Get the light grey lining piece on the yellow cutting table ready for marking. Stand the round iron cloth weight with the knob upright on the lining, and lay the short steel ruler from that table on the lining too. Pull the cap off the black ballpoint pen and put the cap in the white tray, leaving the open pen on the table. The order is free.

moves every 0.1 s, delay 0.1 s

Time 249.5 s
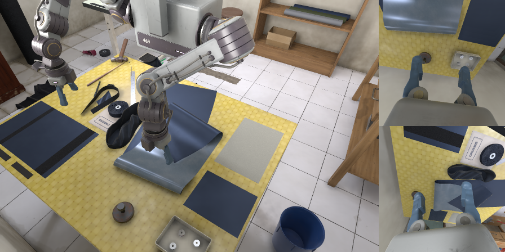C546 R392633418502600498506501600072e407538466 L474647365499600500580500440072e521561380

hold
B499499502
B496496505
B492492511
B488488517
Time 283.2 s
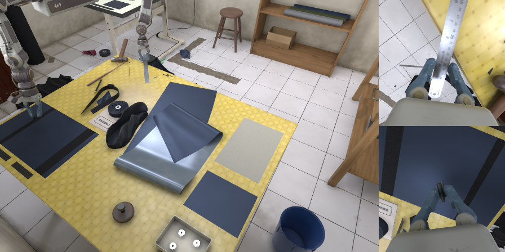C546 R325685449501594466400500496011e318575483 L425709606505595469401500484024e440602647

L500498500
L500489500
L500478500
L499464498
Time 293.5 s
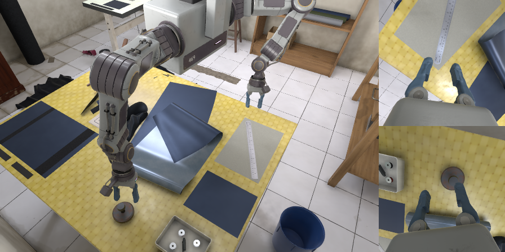C546 R442682349497595469401500512048e456571359 L569677455497594467400500509035e607584501

hold
hold
hold
hold
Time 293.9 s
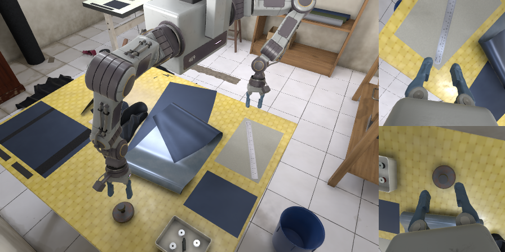C546 R440682350496595469401500513048e456571359 L569677455497594467400500509035e607584500

R498512496500501500496
R497525492e481520501
R496534490
R496535490
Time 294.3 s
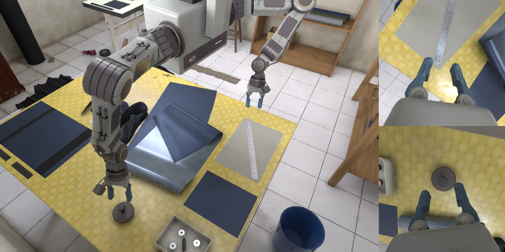C546 R439689348496595469401500514044e451576360 L569677455497594467400500509035e607584500

R497532490
R498527491
R498517494
hold
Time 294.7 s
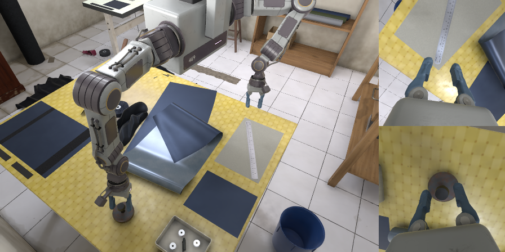C546 R438698345495595469401500514044e444585361 L569677455498594467400500509035e607584500

R499503499
R500501499500500500460
R500501500500500500460
R500500500500500500460
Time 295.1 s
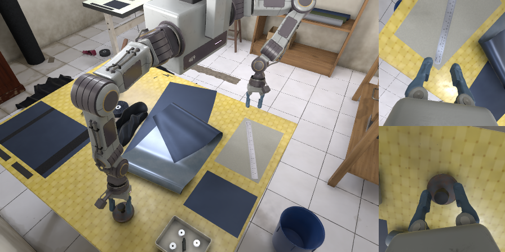C546 R438699344495595469401500514044e443585362 L569677455497594467400500509035e607584500

hold
R500500500500500500461
hold
hold
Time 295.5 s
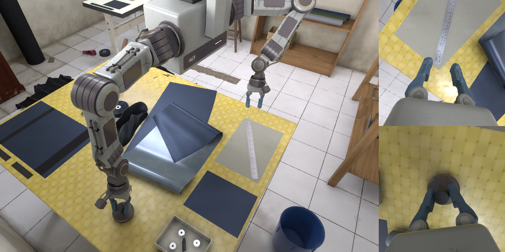C546 R438699344495595469401500514023e443585362 L569677455498594467400500509035e607584500

hold
hold
hold
R500498500
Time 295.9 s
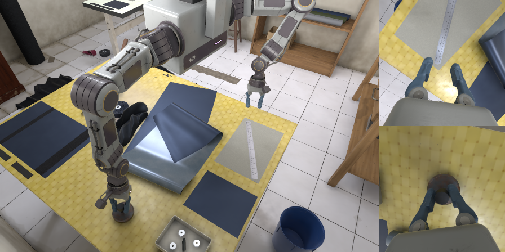C546 R438699344495595469401500514022e443585362 L569677455498594467400500509035e607584500

R500490500
R500479500
R500466499
R500458498
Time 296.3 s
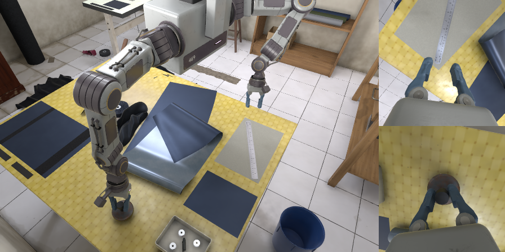C546 R439694345496595469401500514022e448581360 L569677455498594467400500509035e607584500

R499457499
R499464499
R499477499
hold
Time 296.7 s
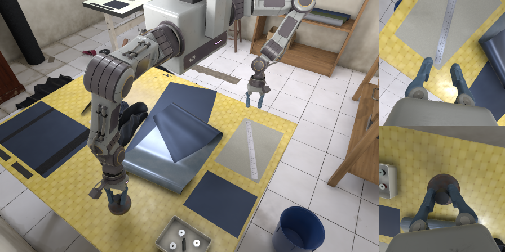C546 R438682345495595469401500514022e455571360 L569677455497594467400500509035e607584501

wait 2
R500498500
hold
R508498499500498500500
R522497498500495500500
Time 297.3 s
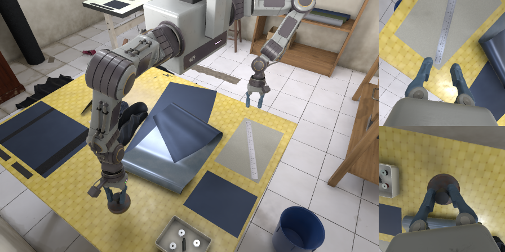C546 R439681345495595469401500513022e456570360 L569677455497594467400500509035e607584500

R541497497501491500500
R558497496501487499500
R568497497501484499500e527492499
R573496497501482499500
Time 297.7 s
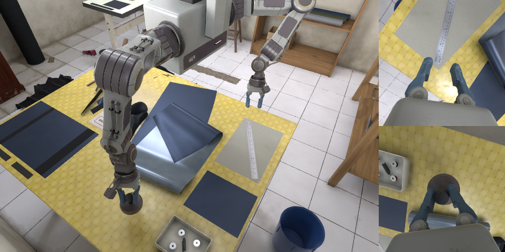C546 R458681344500595469400500499022e463568359 L569677455498594467400501509035e607584500

R574496499500481500500
R575496502500480500500
R575496507500480499500
R574496512500479499500
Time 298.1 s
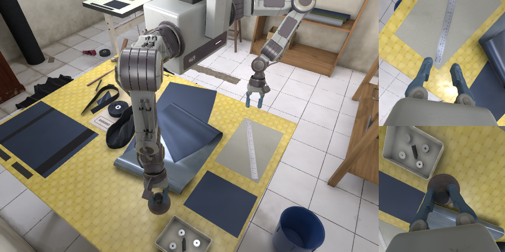C546 R479680345506595470402500479022e476566359 L569677455498594467400501509035e607584500

R573497517500479499500
R571497522500478500500
R569497529500478500500
R566498535500479500500
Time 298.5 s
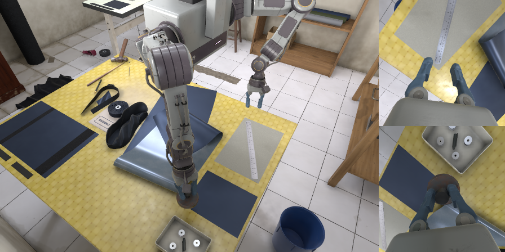C546 R505680353514595473411500454022e491566363 L569677455498594467400501509035e607584500

R561498542501479500500
R557499548501479500500
R551499554501479500500
R546499559501480500500
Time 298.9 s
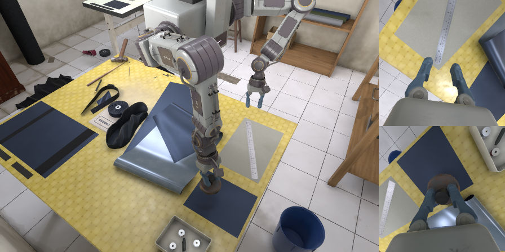C546 R523680369520595477425500434022e507567371 L569677455498594467400500509035e607584500

R542500562501480500500
R539500564501480500500
R538500564500480499500
R538500565500480499500
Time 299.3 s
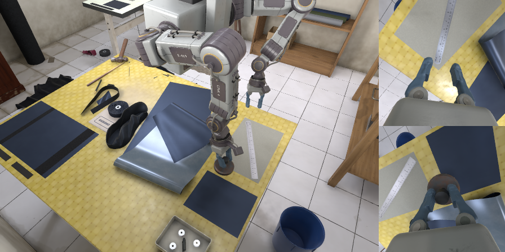C546 R534681387524595482439500421022e520568383 L569677455498594467400500509035e607584500

R536509561500481499500e529517536
R531523554500483499500e522535521
R523535541500488499500e514550506
R513540525500493499500e507551498
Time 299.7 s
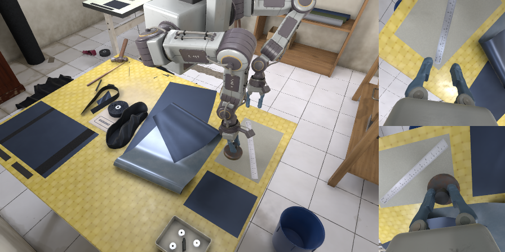C546 R545687405528595486456500410022e528578392 L569677455498594467400500509035e607584500

R506537511
R501529502
R499519499
hold
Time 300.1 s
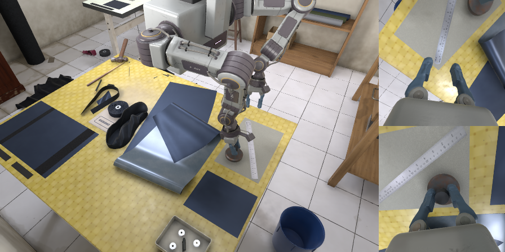C546 R546699409529595487458500409022e529590392 L569677455498594467400500509035e607584500

hold
hold
hold
R500501499500500500522
hold
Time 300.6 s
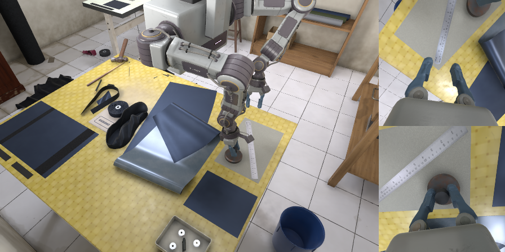C546 R546699409529595487458500409025e529590392 L569677455497594467400500509035e607584500

hold
R500500499
hold
hold
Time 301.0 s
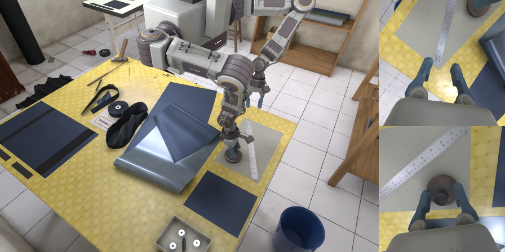C546 R546699408529595487458500409044e529591392 L569677455497594467400500509035e607584500

R500498500
R497490501
R494480503
R490467505
R487457507
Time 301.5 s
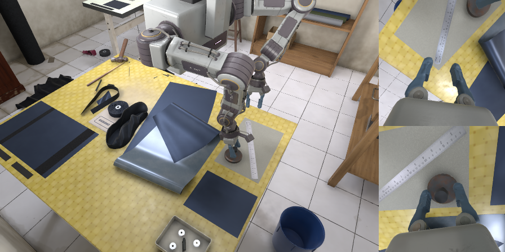C546 R545695409529595487458500409044e529586391 L569677455497594467400500509035e607584500

R486451507
R485451508
R487458506
R490467505
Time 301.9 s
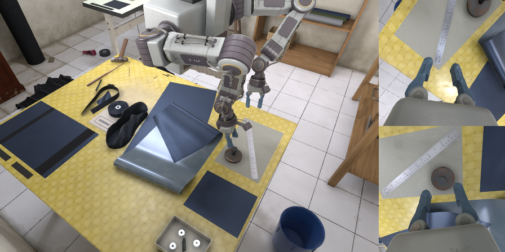C546 R540680411529595487458501409044e527572392 L569677455497594467400500509035e607584501

R494480503
hold
hold
hold
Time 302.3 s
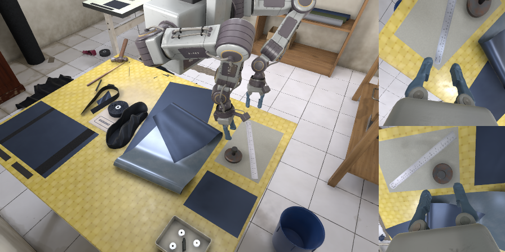C546 R538673412529595487458500409044e525567392 L569677455497594467400500509035e607584500

hold
hold
hold
hold
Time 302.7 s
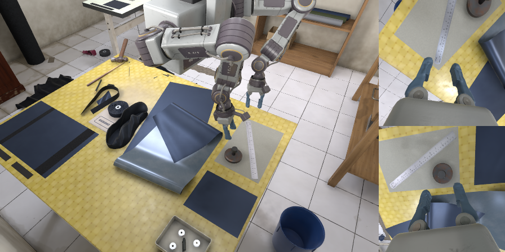C546 R538673412529595487458500409044e525567392 L569677455497594467400500509035e607584500

hold
hold
hold
hold
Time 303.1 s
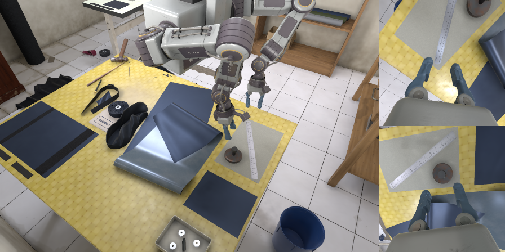C546 R538673412529595487458500409044e525567392 L569677455497594467400500509035e607584500

done
